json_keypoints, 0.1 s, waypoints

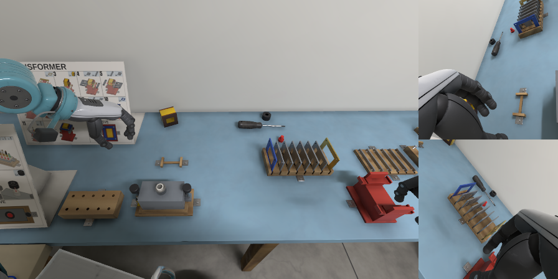R 380 -336 193, 1 0 -100, 87 50 1, 18, tips 15 24 124, 15 70 125, 7 43 74. L 381 335 208, 0 0 -100, -86 50 0, 37, tips 15 -21 124, 24 -73 125, 7 -73 125. Base. Head 15 48. Camera 121 22 575, 65 17 -74, 26 -97 0
{"right": {"points": [379.1, -336.0, 312.6, 363.7, -345.5, 192.4, 396.6, -326.6, 192.7], "thumb": [15.0, 23.7, 124.4], "index": [15.2, 70.2, 125.4], "middle": [6.6, 43.2, 74.0]}, "left": {"points": [381.1, 334.7, 328.3, 356.0, 349.0, 208.3, 405.4, 320.3, 208.2], "thumb": [15.3, -20.6, 124.1], "index": [24.0, -73.0, 125.0], "middle": [6.7, -72.6, 124.7]}, "base": [0.0, 0.0, 0.000], "head": [0.263, 0.838]}

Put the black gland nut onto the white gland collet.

{"right": {"points": [379.3, -336.3, 312.4, 363.5, -345.9, 192.3, 396.1, -327.0, 192.4], "thumb": [15.2, 24.2, 124.5], "index": [15.2, 69.4, 125.4], "middle": [6.6, 43.2, 73.7]}, "left": {"points": [380.5, 332.9, 329.3, 355.8, 347.8, 209.4, 404.9, 319.2, 209.3], "thumb": [15.4, -20.5, 124.1]}, "base": [28.8, -52.4, -0.106]}
